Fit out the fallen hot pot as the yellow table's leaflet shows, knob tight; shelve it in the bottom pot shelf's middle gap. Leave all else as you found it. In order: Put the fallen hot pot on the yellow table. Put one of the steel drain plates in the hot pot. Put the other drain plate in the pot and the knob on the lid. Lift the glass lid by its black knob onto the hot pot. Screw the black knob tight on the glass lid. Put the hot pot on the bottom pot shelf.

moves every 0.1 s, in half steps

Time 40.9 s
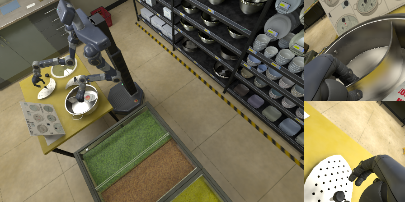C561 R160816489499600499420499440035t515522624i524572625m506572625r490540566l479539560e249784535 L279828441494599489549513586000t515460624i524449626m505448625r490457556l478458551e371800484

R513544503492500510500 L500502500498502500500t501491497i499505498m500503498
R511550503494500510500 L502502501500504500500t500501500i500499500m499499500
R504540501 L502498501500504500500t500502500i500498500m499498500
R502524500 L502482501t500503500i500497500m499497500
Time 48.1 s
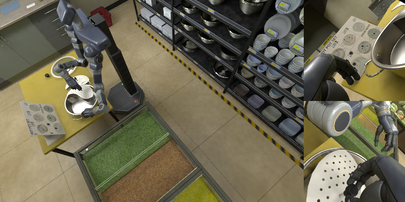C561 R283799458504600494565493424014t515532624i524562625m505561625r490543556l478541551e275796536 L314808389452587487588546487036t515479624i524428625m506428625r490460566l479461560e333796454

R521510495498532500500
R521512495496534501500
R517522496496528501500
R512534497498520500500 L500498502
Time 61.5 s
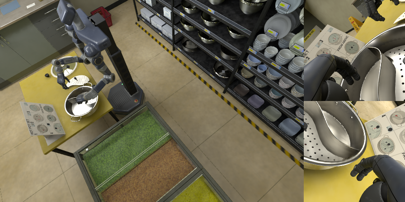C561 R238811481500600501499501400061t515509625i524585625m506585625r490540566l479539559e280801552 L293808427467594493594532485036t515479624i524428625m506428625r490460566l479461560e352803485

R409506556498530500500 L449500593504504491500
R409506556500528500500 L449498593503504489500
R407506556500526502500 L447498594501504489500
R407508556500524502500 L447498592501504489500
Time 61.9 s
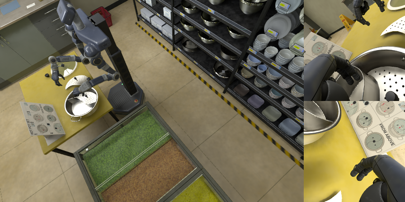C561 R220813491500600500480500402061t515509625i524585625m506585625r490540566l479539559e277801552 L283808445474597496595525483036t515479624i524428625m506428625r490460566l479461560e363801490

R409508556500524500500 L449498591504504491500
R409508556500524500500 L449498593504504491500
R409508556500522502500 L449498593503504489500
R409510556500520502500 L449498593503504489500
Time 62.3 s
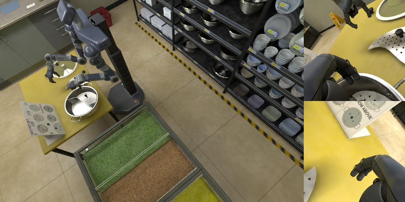C561 R196815505500600500461500408061t515509625i524585625m506585625r490540566l479539559e270799550 L270808468484599499597516481036t515479624i524428625m506428625r490460566l479461560e364802486

R409510556500520502500 L449500593501504489500
R409510556500522502500 L449500591501504489500
R411508555500522502500e452478487 L447504592502504491500
R411508555500522502500 L446508590502502493500
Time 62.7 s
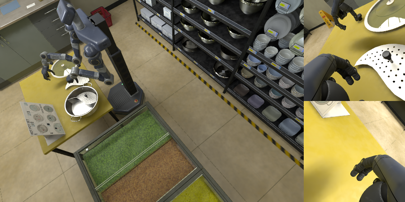C561 R176818517500600500447500415061t515509625i524585625m506585625r490540566l479539559e259795547 L258809488491600500597509478036t515479624i524428625m506428625r490460566l479461560e352803480

R411508555500522500500 L446512588503502495500
R409508558500522500500 L445518586
R411508555500520502500 L446522580
R410508553500520502500 L456518564500500500500
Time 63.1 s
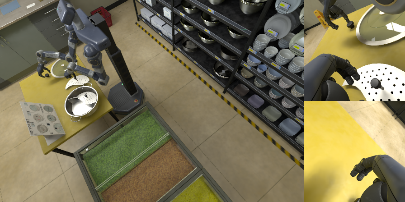C561 R155820529501600500434500425061t515509625i524585625m506585625r490540566l479539559e246787548 L245813506494600501597507477036t515479624i524428625m506428625r490460566l479461560e339802479

R414506552500520502500 L470512545
R432504542500518502500 L487506522
R453502528501514504500
R477500514 L504500499
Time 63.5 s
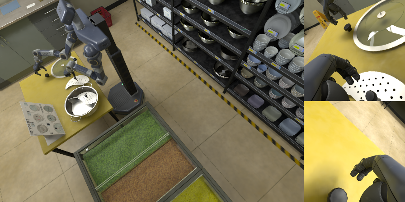C561 R142822537500600500426500433061t515509625i524585625m506585625r490540566l479539559e235779551 L242814510494600501597506477036t515479624i524428625m506428625r490460566l479461560e335801480

hold
hold
R504498499500500500500
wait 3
R503496497 L503498497
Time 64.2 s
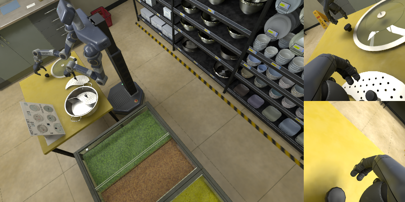C561 R141822537500600500426500433061t515509625i524585625m506585625r490540566l479539559e234778552 L242814510494600501597507477036t515479624i524428625m506428625r490460566l479461560e335801480

R505496495
L503500497
L504500499
hold
hold
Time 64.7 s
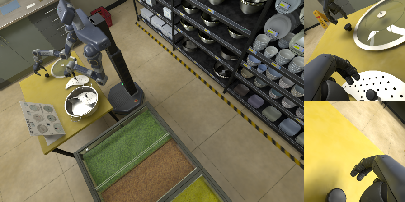C561 R141822537500600500426500433061t515509625i524585625m506585625r490540566l479539559e235778552 L242814510494600501597507477036t515479624i524428625m506428625r490460566l479461560e335801480

R507512502500492500500 L505524505
R513526503500484500500 L508550508
R515538502500482500500 L508554506
R513544503500484500500 L505546503
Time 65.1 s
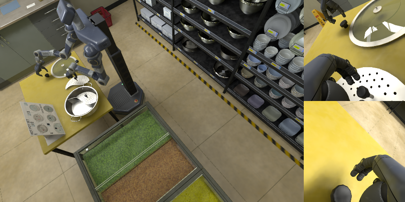C561 R142826537500600500431500428061t515509625i524585625m506585625r490540566l479539559e234778553 L243821511494600501597506477036t515479624i524428625m506428625r490460566l479461560e340802480

R509540502 L504526501
R504530501 L502508500
R502516500
R502504500
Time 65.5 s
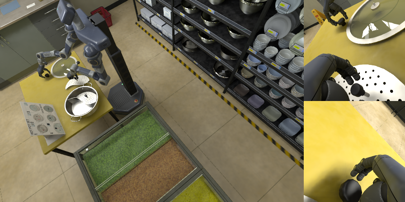C561 R143834538500600500435500424061t515509625i524585625m506585625r490540566l479539559e234779554 L243826511494600501597507477036t515479624i524428625m506428625r490460566l479461560e341802479

R502496500500500502500
hold
hold
Rt500503500i500496500m500496500 Lt500496500i500504500m500504500
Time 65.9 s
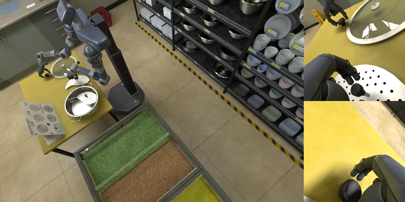C561 R143834538500600500435500424061t515509625i524585625m506585625r490540566l479539559e234779554 L243826511494600501597507477036t515479624i524428625m506428625r490460566l479461560e341802479

Rt500511500i500488500m500488500 Lt500488500i500512500m500511500
Ri500488500m500488500 Lm500511500
Rt500510500i500488500m500488500 Lt500489500i500511500m500511500
Rt500510500i500495500m500495500 Lt501495498i499502499m500502499
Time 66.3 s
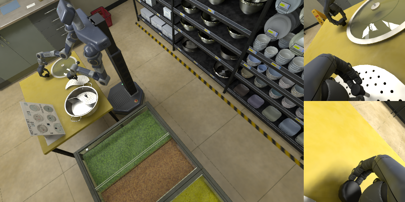C561 R143834538500600500435500424040t515517625i524572626m506573626r490540566l479539559e234779554 L243826511493600501597507477017t515470625i525438626m506438626r490460566l479461560e341802479

Rt500504499i499498500m500498499 Lt502485494i498506497m500506496r500500497l500500497
Rt501515496i499495498m500494497r500500497l500500498 Lt503475490i497510495m499510494l501500497
Rt502524493i498489497m500489495 Li498512496
Rt502526493i499487497m499487496r500500497l501500497 Lt503476491i498513496m499512495r500500497l501499497
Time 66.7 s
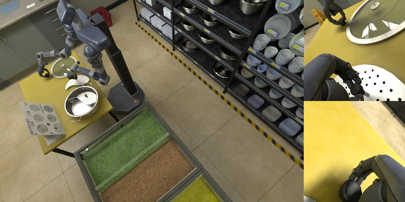C561 R143834538500600500435500424038t515519624i524572625m506573625r490540564l479539558e234779554 L243826511494600501597506477015t515468624i523438625m506438624r491460563l479461557e341802479

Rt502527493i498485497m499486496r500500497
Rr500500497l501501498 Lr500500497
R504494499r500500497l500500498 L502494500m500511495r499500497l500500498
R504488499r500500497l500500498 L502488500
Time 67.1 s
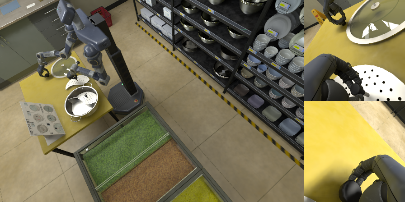C561 R143834538500600500435500424037t515519624i523572625m505572625r490540561l479540555e234779554 L243826511494600501597506477015t515468624i524438625m505438624r490460559l479460554e341802479

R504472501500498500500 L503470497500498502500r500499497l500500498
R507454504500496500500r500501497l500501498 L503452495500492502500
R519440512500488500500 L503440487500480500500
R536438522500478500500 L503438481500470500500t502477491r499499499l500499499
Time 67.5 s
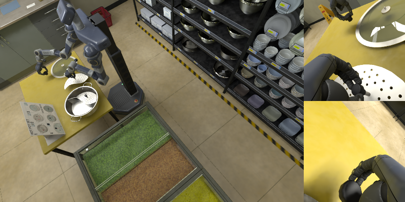C561 R146824539500600500440500420037t515519624i523572625m505572625r491541558l479541553e235779554 L243816509493600501599507488014t515467624i524438625m505438624r491459557l479460552e338802480

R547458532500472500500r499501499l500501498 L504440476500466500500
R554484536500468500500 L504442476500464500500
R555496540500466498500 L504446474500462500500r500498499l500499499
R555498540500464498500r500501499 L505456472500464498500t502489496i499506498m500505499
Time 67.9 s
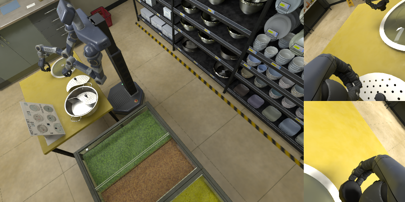C561 R157820548500600500461500408037t515519624i523572625m505572625r490542557l478541551e237782558 L244804503493600499599507515000t515453619i522445623m505446621r490458556l478458551e332801481

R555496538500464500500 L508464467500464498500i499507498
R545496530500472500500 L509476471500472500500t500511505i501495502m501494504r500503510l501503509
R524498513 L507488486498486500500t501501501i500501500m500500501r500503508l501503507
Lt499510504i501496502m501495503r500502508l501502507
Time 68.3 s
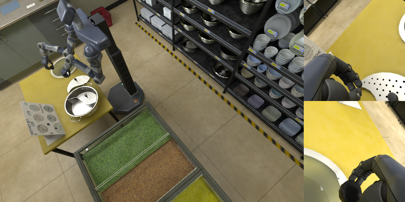C561 R164820553499600500476500403037t515519624i523572625m505572625r490542556l478541551e239784561 L245799499493600498595507531000t516457622i523443624m506444624r490460563l479461557e328799482

Lt500498500i500501500m500502500r500500502l500500501
R502498500 Lt501492497i499504498m500504498r500499499l500499499
L503506503500508500500t501494497i499502498m500502498r500500498l500500499
L502516510500518500500t500509501i500493501m500492501r500500499
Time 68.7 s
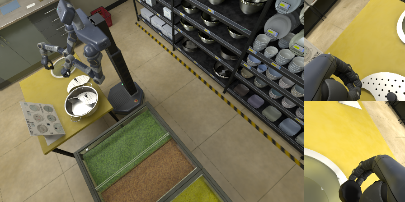C561 R164820553500600500476500403037t515519624i523572625m505572625r490542556l478541551e238784561 L244800499494600498595507529000t516455621i523445624m506446623r490459564l479461558e329800482

L501524514500526502500t499521503i501485502m500484502r500500502l500500502
L502528516500532502500t499523503i501485502m500484502r500500502
L502530518500534500500r500500502
L502530518500532500500
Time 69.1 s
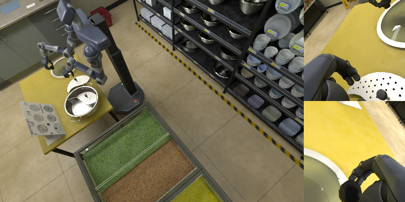C561 R164820553500600500476500403037t515519624i523572625m505572625r490542556l478541551e238784561 L244807503493600499600507504034t515478624i524429626m506428625r490460566l478461559e334801480

L500530516500532500500
L500530516502532500500
L501526514502528501500
Rt501527493r500501500 L503522512500524502500
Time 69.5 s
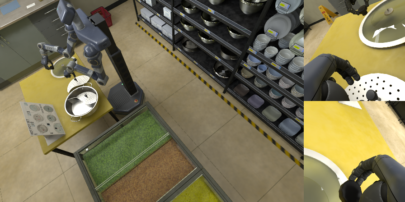C561 R164820553500600500476500403037t515519624i523572625m505572625r490542556l478541551e238784561 L244813507493600501598507482036t515479624i524428626m506428625r490460566l478461560e337802479

L504514507500516500500
L503506503
hold
hold
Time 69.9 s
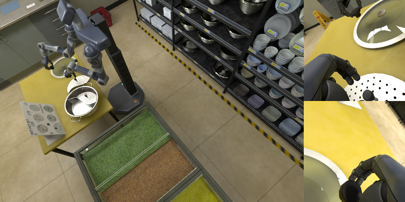C561 R164820553500600500476500403037t514519624i523571625m505572625r490543556l478541551e238784561 L244815508493600502597507477036t515479624i524428626m506428625r490460566l478461560e338802479

L502522500
L502546500
L504552499
L504544499
